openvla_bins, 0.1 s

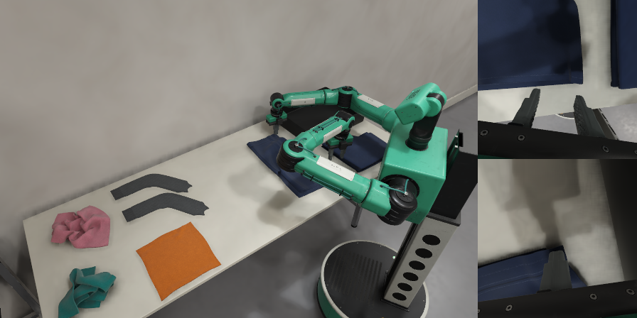R 216 -158 1949, 4 76 65, 92 -28 28, 0. L 465 -12 1599, 3 76 65, 97 -18 16, 50. Base. Camera 2039, -3 -76 -65

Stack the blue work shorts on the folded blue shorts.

128 125 125 129 132 131 35 128 128 128 128 128 128 115 128 128 128
